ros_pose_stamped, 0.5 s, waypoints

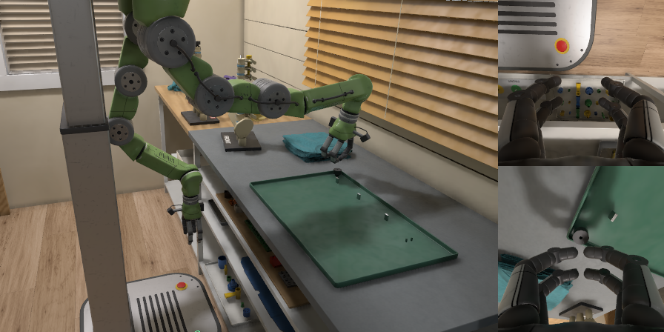R 632 -90 807, -11 21 -97, -89 -46 0, 7, tips 18 -11 130, 18 11 131, -18 11 131, -18 -12 130. L 208 189 433, 0 0 -100, 0 100 0, 59, tips 18 38 146, 18 -38 147, -18 -38 147, -18 38 147. Base. Camera -92 -1198 1320, 33 86 -39, 94 -35 2
right_pose: {position: {x: 0.6324, y: -0.0905, z: 0.8068}, orientation: {x: -0.848, y: 0.516, z: 0.102, w: 0.061}}
right_gripper: {position: 0.0067}
right_thumb: {thumb_x: 0.0183, thumb_y: -0.0112, thumb_z: 0.1303}
right_index: {index_x: 0.0184, index_y: 0.0114, index_z: 0.1305}
right_middle: {middle_x: -0.0184, middle_y: 0.0114, middle_z: 0.1306}
right_ring: {ring_x: -0.0184, ring_y: -0.0115, ring_z: 0.1304}
left_pose: {position: {x: 0.2078, y: 0.1893, z: 0.4328}, orientation: {x: -0.001, y: -1.000, z: 0.000, w: 0.001}}
left_gripper: {position: 0.0592}
left_thumb: {thumb_x: 0.0184, thumb_y: 0.0376, thumb_z: 0.1464}
left_index: {index_x: 0.0184, index_y: -0.0376, index_z: 0.1465}
left_middle: {middle_x: -0.0184, middle_y: -0.0376, middle_z: 0.1465}
left_ring: {ring_x: -0.0184, ring_y: 0.0376, ring_z: 0.1465}
base: {forward: 0.0000, left: 0.0000, turn_left: 0.000}

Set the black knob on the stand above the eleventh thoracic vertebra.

right_pose: {position: {x: 0.6324, y: -0.0905, z: 0.7768}, orientation: {x: -0.851, y: 0.513, z: 0.099, w: 0.058}}
right_gripper: {position: 0.0065}
right_thumb: {thumb_x: 0.0183, thumb_y: -0.0109, thumb_z: 0.1299}
right_index: {index_x: 0.0184, index_y: 0.0118, index_z: 0.1305}
right_middle: {middle_x: -0.0184, middle_y: 0.0119, middle_z: 0.1305}
right_ring: {ring_x: -0.0184, ring_y: -0.0120, ring_z: 0.1303}
left_pose: {position: {x: 0.2078, y: 0.1896, z: 0.4326}, orientation: {x: -0.001, y: -1.000, z: 0.000, w: 0.003}}
left_gripper: {position: 0.0595}
left_thumb: {thumb_x: 0.0184, thumb_y: 0.0378, thumb_z: 0.1464}
left_index: {index_x: 0.0184, index_y: -0.0381, index_z: 0.1469}
left_middle: {middle_x: -0.0184, middle_y: -0.0381, middle_z: 0.1469}
left_ring: {ring_x: -0.0184, ring_y: 0.0381, ring_z: 0.1469}
base: {forward: 0.0000, left: 0.0006, turn_left: 0.000}
